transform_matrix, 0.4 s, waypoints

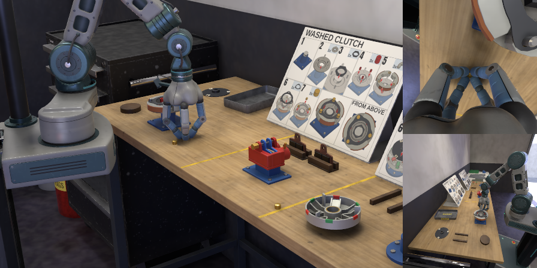R 385 78 17, 0 0 -100, 98 -18 0, 10, tips 0 -15 157, 15 0 157, 0 14 156, -14 0 157. Base. Camera 26 -1599 654, 22 91 -35, 97 -25 -5
matrix: 0.182 0.983 -0.003 0.385 0.983 -0.182 0.003 0.078 0.003 -0.003 -1.000 0.017; gripper: 0.010; thumb: 0.000 -0.015 0.157; index: 0.015 0.000 0.157; middle: 0.000 0.014 0.156; ring: -0.014 0.000 0.157
base: 0.000 0.000 0.000

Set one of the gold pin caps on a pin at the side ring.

matrix: 0.183 0.983 0.000 0.386 0.983 -0.183 0.003 0.078 0.003 0.000 -1.000 0.028; gripper: 0.000; thumb: 0.000 -0.012 0.156; index: 0.010 0.000 0.155; middle: 0.000 0.010 0.154; ring: -0.009 0.000 0.154
